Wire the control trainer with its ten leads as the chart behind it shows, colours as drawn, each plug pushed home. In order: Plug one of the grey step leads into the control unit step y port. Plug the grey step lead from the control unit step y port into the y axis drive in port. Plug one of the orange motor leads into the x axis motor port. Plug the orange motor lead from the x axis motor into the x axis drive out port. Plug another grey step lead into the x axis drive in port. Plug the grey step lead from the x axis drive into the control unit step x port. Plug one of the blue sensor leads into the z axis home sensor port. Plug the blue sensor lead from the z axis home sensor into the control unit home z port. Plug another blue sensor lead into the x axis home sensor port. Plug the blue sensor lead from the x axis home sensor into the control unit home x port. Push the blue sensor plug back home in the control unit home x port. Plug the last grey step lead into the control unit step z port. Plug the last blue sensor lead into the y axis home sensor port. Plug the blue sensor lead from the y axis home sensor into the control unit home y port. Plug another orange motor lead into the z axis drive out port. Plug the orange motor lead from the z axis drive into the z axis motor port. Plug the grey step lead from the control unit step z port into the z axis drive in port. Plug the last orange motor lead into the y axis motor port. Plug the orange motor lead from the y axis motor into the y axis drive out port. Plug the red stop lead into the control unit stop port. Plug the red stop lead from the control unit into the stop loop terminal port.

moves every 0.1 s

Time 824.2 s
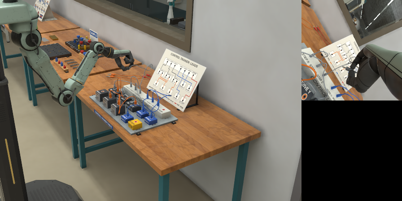C526 R472709791555583492560467573000t522543629i525566631m508554576r486551567e379727727

R503503482487491492500
R502504483487490491500t502514493i503485491
R502504483488490491500t502516492i503484490
R502505482488491492500
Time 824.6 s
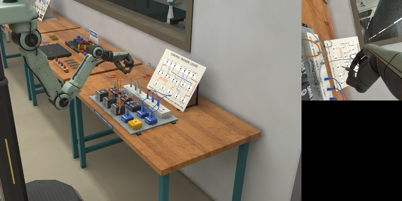C526 R473710783567573486544476586000t523543629i526566632m508554576r486551567e375729721

R502505483488491492500t502514492i502486490
R503507484487490492500t502515492i502485490
R502508485487490492500t502513493i502486491
R502509486488491491500t502515492i503485490
